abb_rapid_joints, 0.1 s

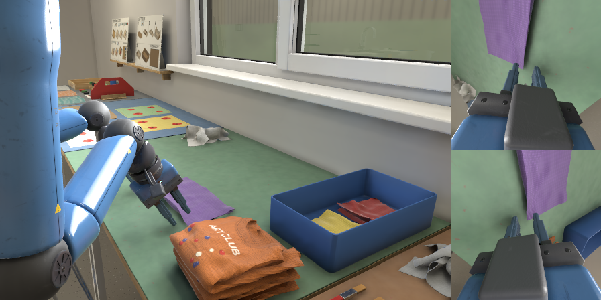R joints -50 -17 125 -22 -90 -43, 343 -27 815, 48 0 -88, 88 -1 48, 30. L joints -5 -32 135 -2 -74 -85, 343 202 814, 49 0 -87, -87 0 -49, 30. Torso joints 638. Base. Camera 43 -698 1209, 51 80 -32, 84 -54 0
T_ROB_R: MoveAbsJ [-50.4,-16.6,125.3,-21.6,-89.5,-42.7], vmax, fine, tool0;
T_ROB_R: g_MoveTo 30.4;
T_ROB_L: MoveAbsJ [-4.7,-32.4,134.9,-2.3,-73.6,-85.4], vmax, fine, tool0;
T_ROB_L: g_MoveTo 30.0;
Set_torso [638.4];
Set_base [0.0,0.0,0.0];

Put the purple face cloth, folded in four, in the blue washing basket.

T_ROB_R: MoveAbsJ [-49.3,-14.5,125.8,-19.5,-93.6,-40.9], vmax, fine, tool0;
T_ROB_L: MoveAbsJ [-2.0,-31.1,136.0,-0.7,-77.6,-88.2], vmax, fine, tool0;
